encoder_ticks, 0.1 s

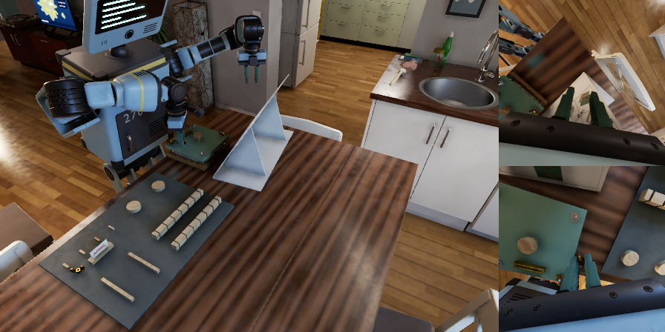R joints 132 23 -109 111 -64 76 45, 370 -65 115, 0 0 -100, 57 -82 0, 11. L joints 124 63 -86 105 108 -111 -1, 394 347 213, 0 0 -100, 73 68 0, 28. Torso joints 506. Base. Camera 1129 -713 780, -45 64 -63, 82 57 0
3551,2308,807,3310,1318,2909,2562,11,3459,2760,1068,3245,3280,787,2039,28,506,0,0,2048

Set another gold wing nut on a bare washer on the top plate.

3551,2232,840,3311,1331,2896,2548,9,3458,2760,1067,3245,3279,788,2039,28,507,0,0,2048
